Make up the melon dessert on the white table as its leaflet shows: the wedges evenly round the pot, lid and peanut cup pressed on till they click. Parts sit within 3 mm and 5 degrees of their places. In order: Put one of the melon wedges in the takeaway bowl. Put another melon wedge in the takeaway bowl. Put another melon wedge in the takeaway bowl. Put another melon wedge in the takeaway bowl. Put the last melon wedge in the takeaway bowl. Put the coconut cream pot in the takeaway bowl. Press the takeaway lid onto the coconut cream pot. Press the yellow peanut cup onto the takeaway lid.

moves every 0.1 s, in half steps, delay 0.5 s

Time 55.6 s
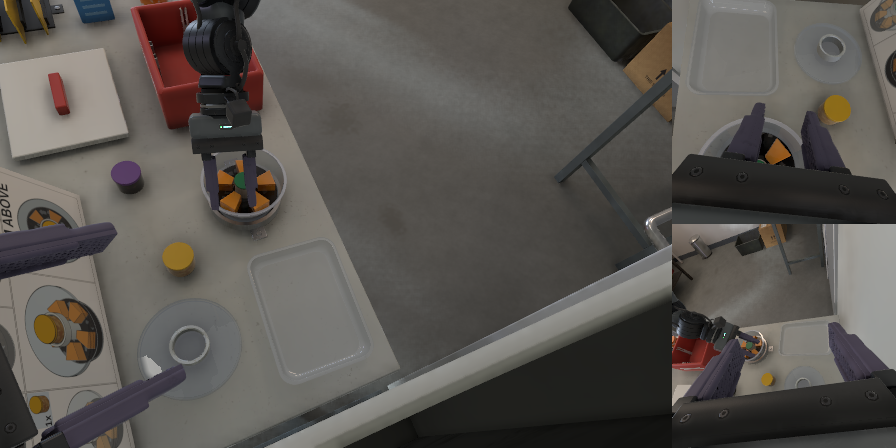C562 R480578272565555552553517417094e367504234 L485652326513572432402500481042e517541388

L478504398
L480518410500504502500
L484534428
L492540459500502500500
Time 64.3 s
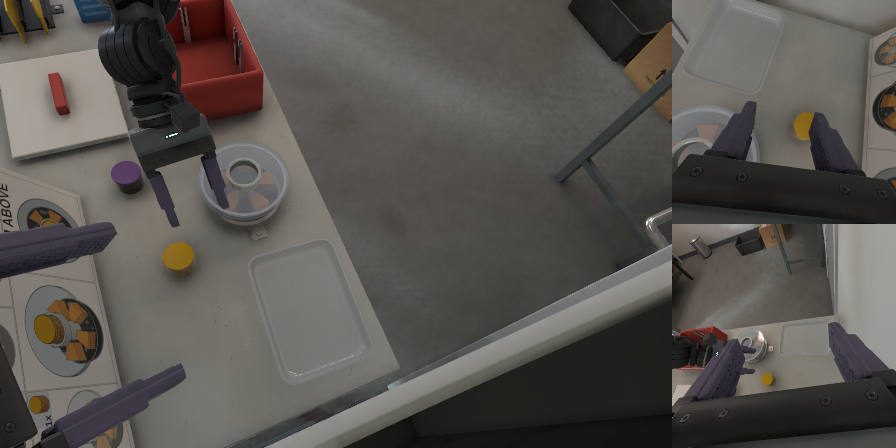C562 R480578272565555552553517417094e367504234 L473648320533572439412500452060e500549387

hold
hold
hold
L502512502
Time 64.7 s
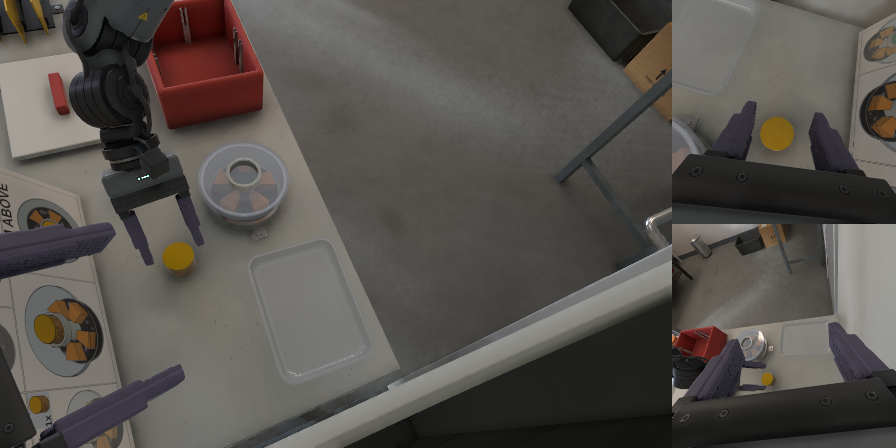C562 R480578272565555552553517417094e367504234 L468658314533572439412500452060e489553380

L500526502
L500532500
L500532500
L500526502
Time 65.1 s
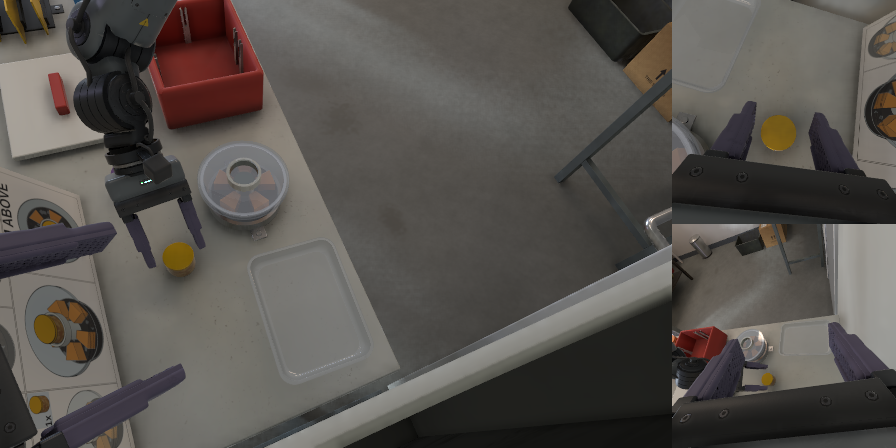C562 R480578272565555552553517417094e367504234 L468658314533572439412500452060e489553380

L498518500
L500508500
hold
hold
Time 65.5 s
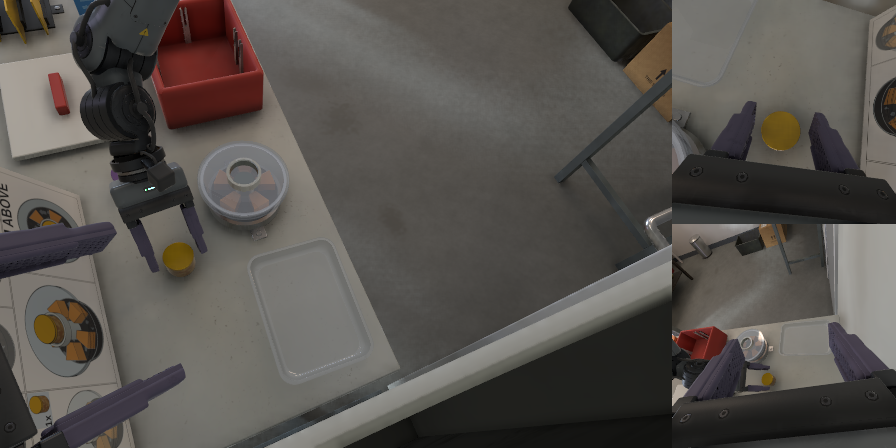C562 R480578272565555552553517417094e367504234 L468665314533572439412500452060e484554377

L500500502500500500475
hold
hold
hold
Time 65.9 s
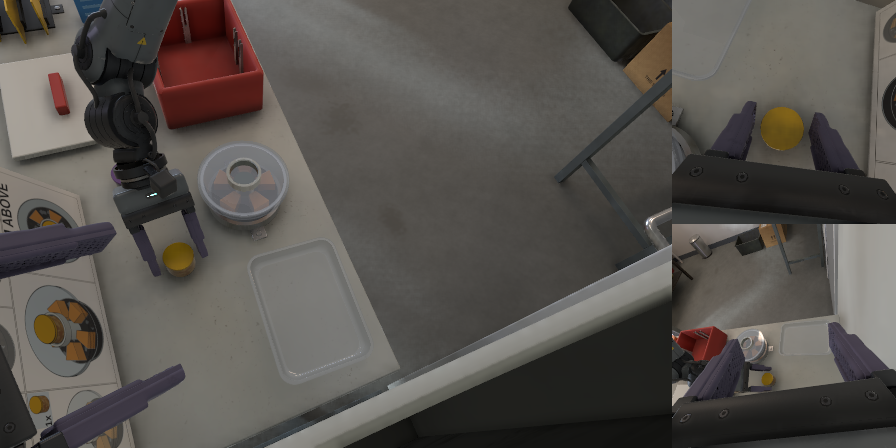C562 R480578272565555552553517417094e367504234 L468667314533572439412500452060e481555375

hold
hold
hold
hold
L500482500
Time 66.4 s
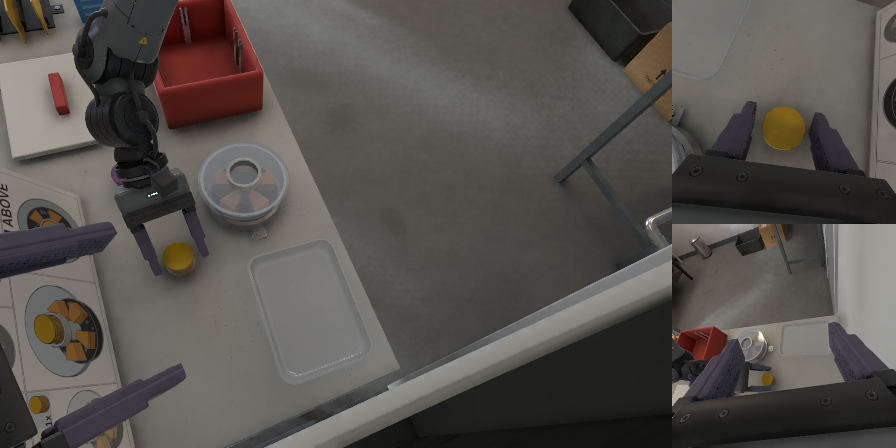C562 R480578272565555552553517417094e367504234 L468667314533572439412500452048e481555376

L500460500
L502434500
L500414500
L506404509
L517408523
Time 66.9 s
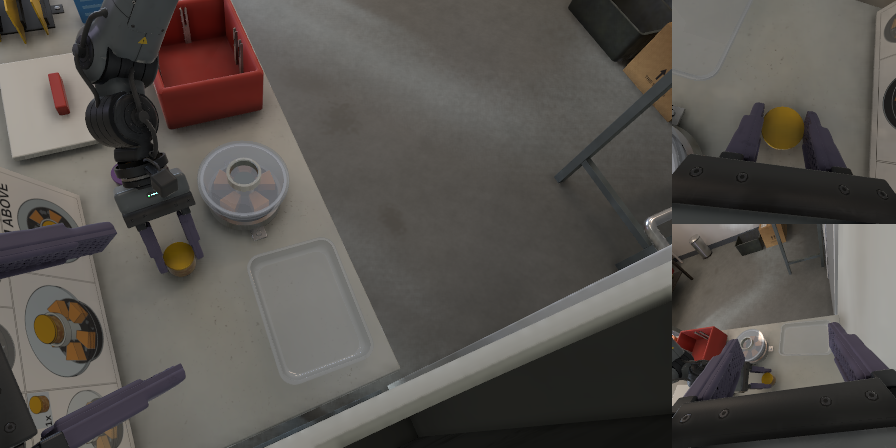C562 R480578272565555552553517417094e367504234 L468666314533572439412500452044e483555376

L537442552
L551476576e554468538
L560494586
L562500586
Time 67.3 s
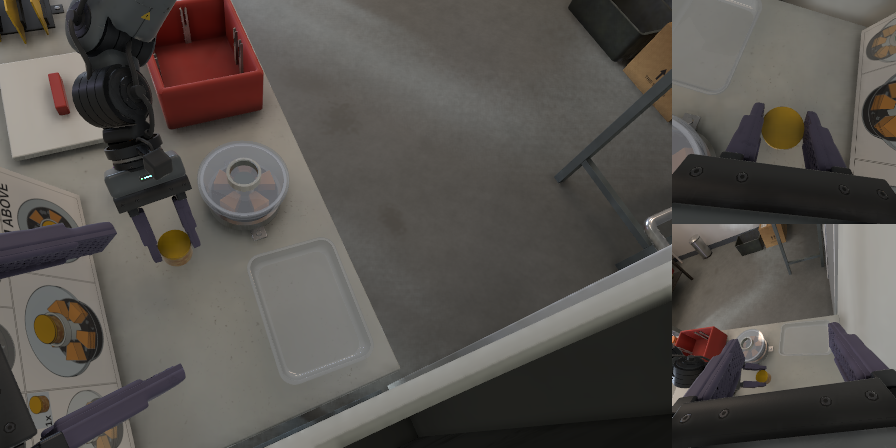C562 R480578272565555552553517417094e367504234 L468651314533572439412500452044e496551384

L557504585
L551508576
L534518550
L517526523
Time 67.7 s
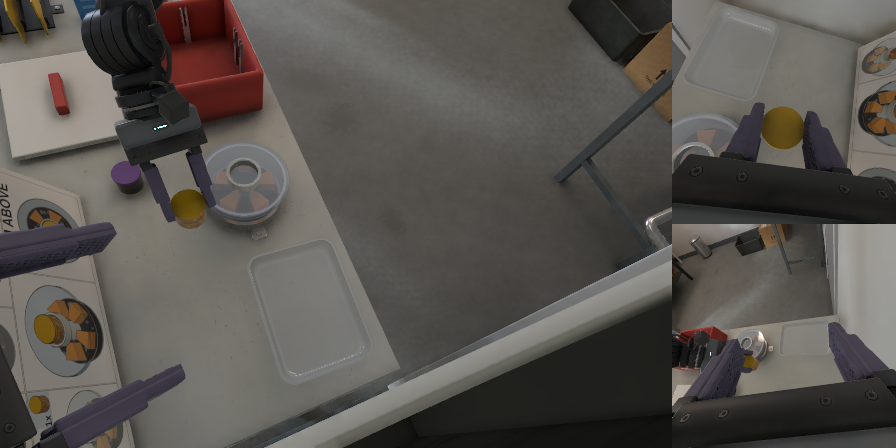C562 R480578272565555552553517417094e367504234 L477640327533572439412500452044e509543393

L503520506
hold
hold
hold
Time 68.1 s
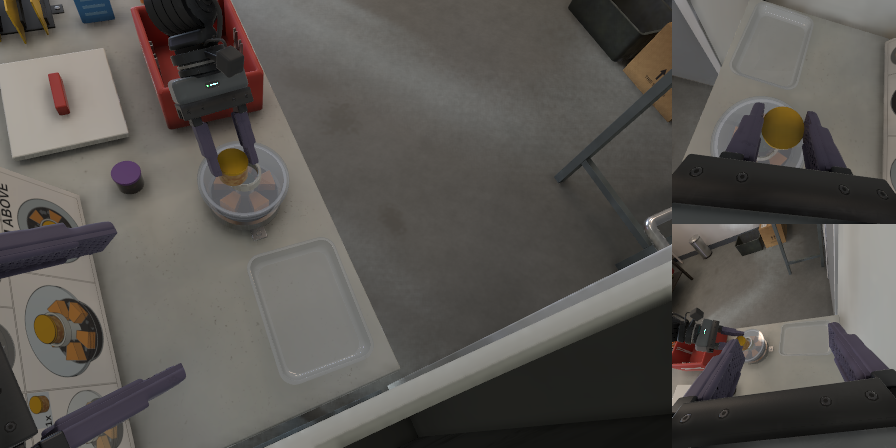C562 R480578272565555552553517417094e367504234 L489641344533572439412500452044e514538399

L500510500
L500520502
L500522500
L500518500
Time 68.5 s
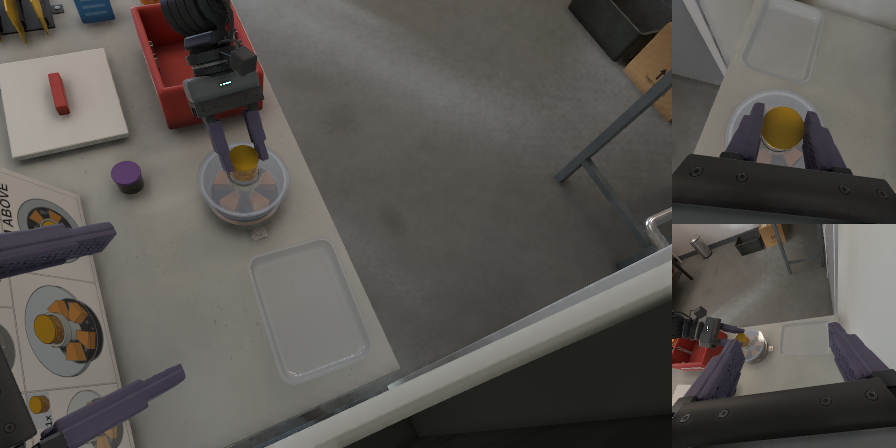C562 R480578272565555552553517417094e367504234 L490644346533572439412500452044e513538399

L500516500
L500518500
L500518500
L500524500
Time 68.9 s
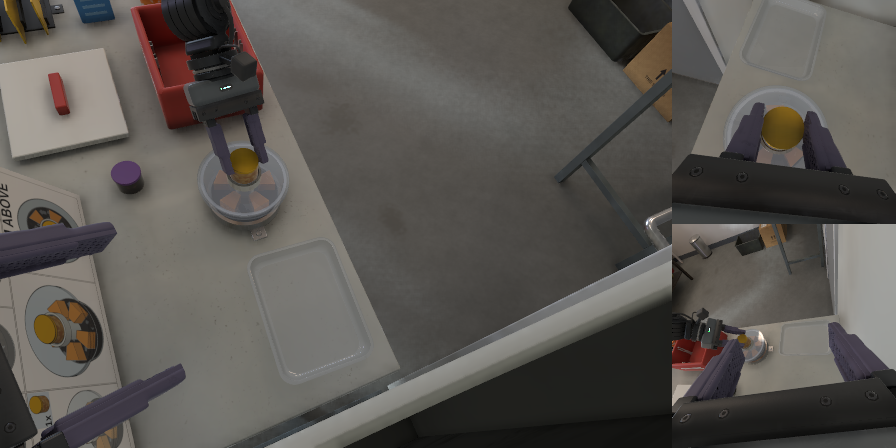C562 R480578272565555552553517417094e367504234 L490648346533572439412500452044e511540398

hold
hold
L500514500
L500506500
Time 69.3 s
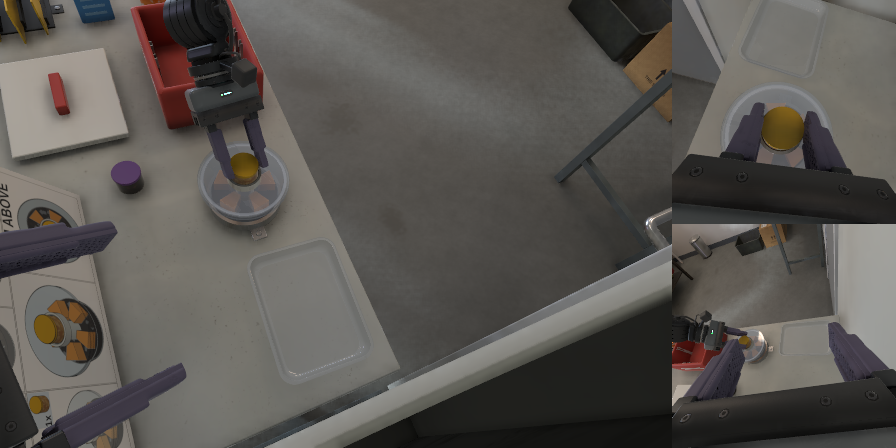C562 R480578272565555552553517417094e367504234 L490650346534571438412500452044e509541398

L500498500
L500492500
hold
L500494500
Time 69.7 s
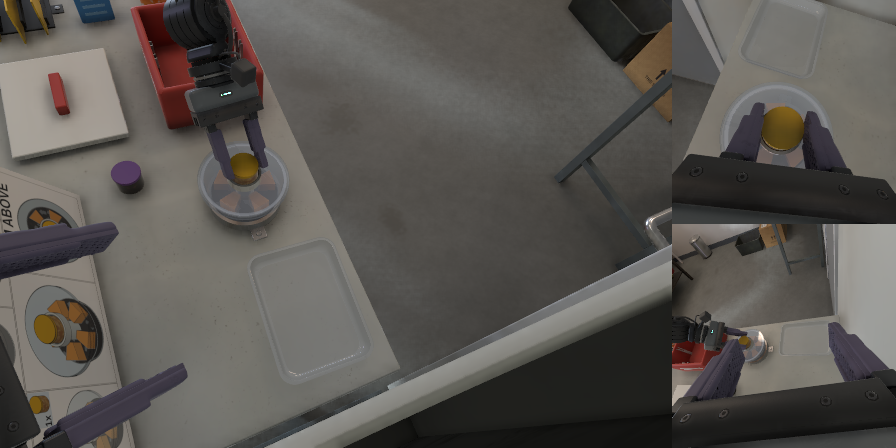C562 R480578272565555552553517417094e367504234 L490650346534571438412500452044e508541398

hold
hold
hold
L500502502
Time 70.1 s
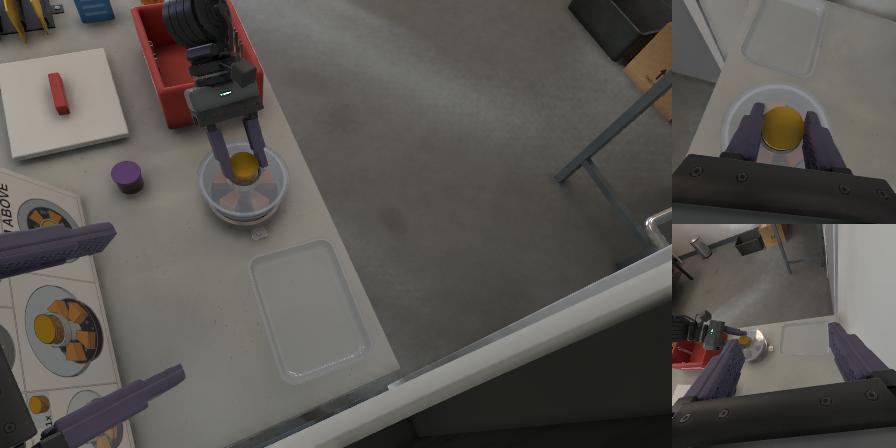C562 R480578272565555552553517417094e367504234 L490649346533572439412500452044e510540398

L500506500500500500514
L500504500
hold
hold
hold
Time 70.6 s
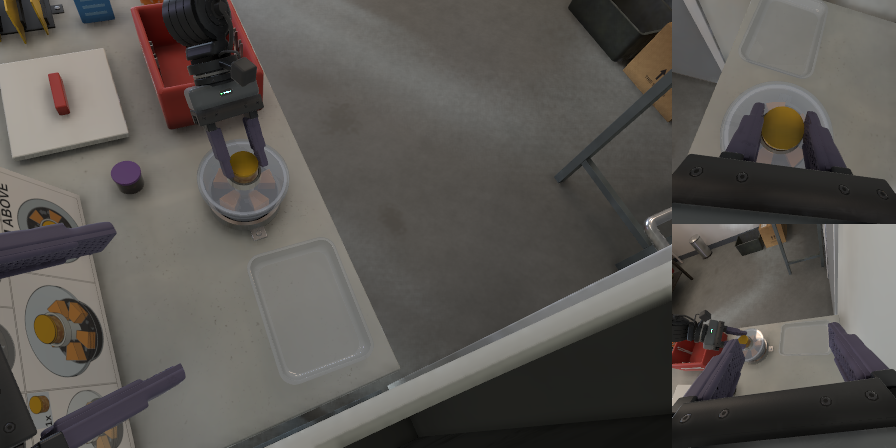C562 R480578272565555552553517417094e367504234 L490649346533572439412500452044e510540398

hold
L500498500
L500486500
L498472502
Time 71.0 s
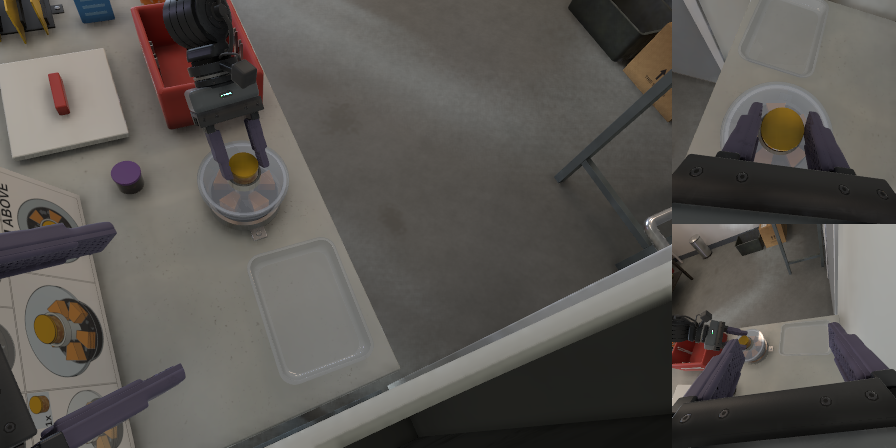C562 R480578272565555552553517417094e367504234 L490650346533572439412500452058e510541398

L494454513e524482510
L487438525500500500536e524476520
L481432538e511466545
L475432548e494460562
L473436548e486458564
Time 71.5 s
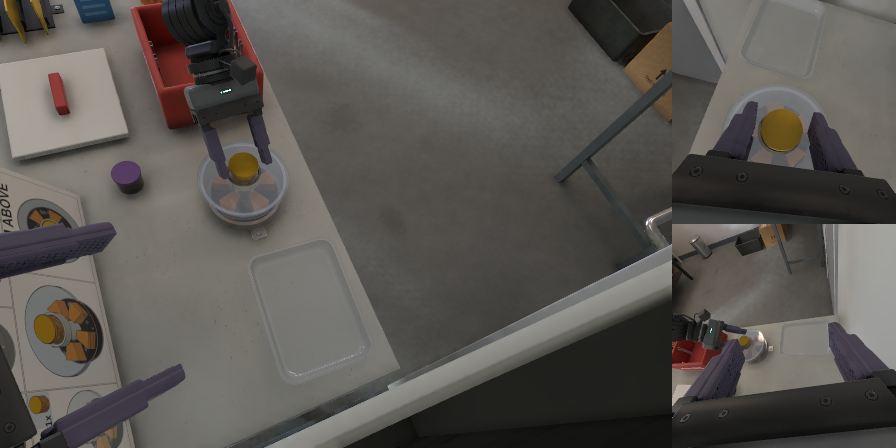C562 R480578272565555552553517417094e367504234 L490646346533572439412500452058e512539399

L477444541e483462558
L484460532e484468546
L490474522e486476531
L496486509e491488516
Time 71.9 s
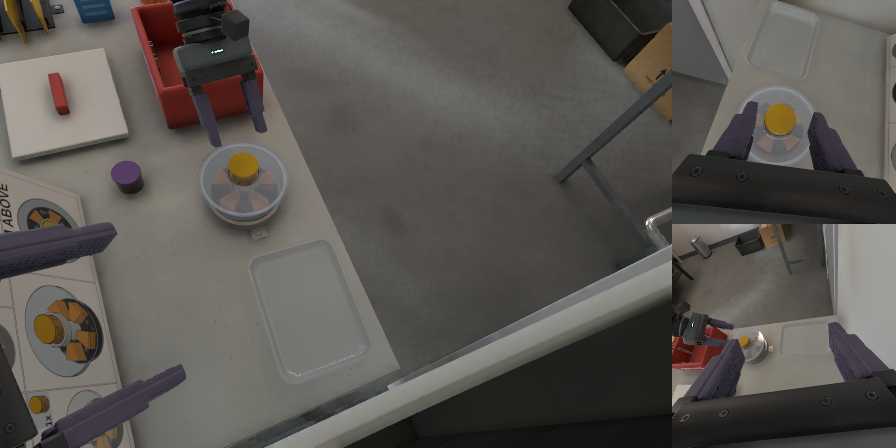C562 R480578272565555552553517417094e367504234 L485630356533573440412500452058e514532408

hold
hold
hold
hold
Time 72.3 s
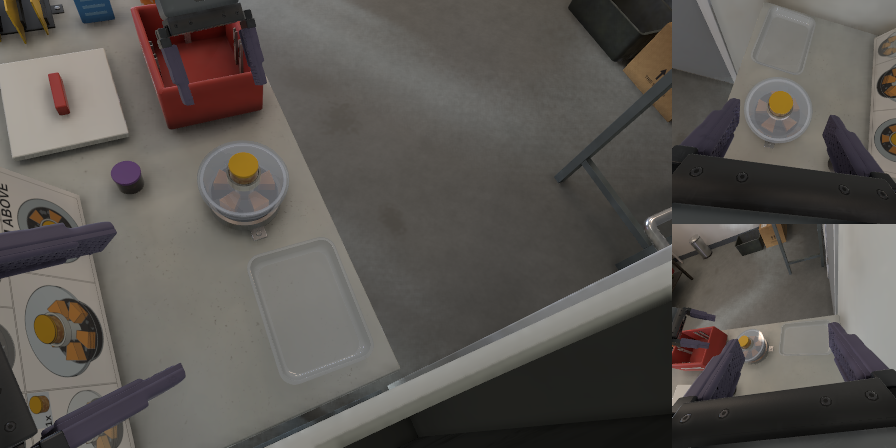C562 R480578272565555552553517417094e367504234 L482623361533572439412500452094e511525418

hold
hold
hold
hold
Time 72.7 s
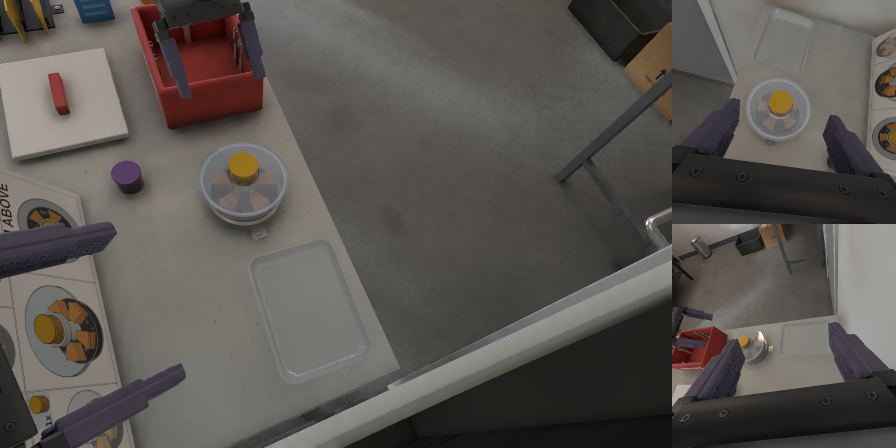C562 R480578272565555552553517417094e367504234 L482622362533572439412500452094e511524418

hold
hold
hold
hold
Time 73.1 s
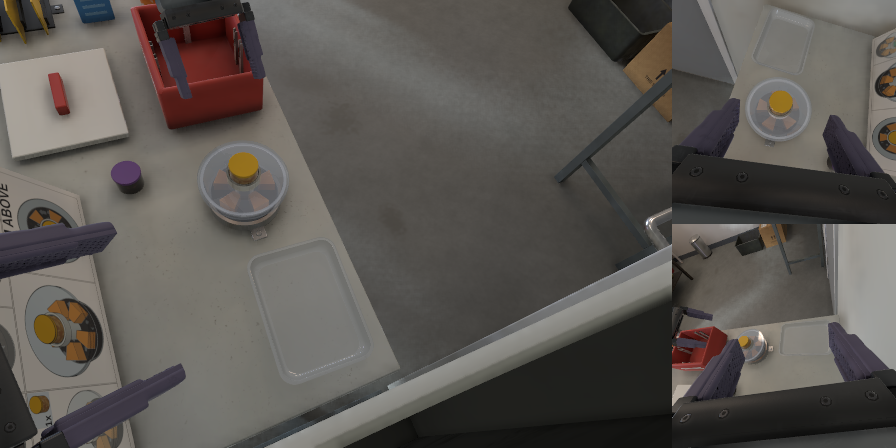C562 R480578272565555552553517417094e367504234 L482622362533572439412500452094e511524418

done
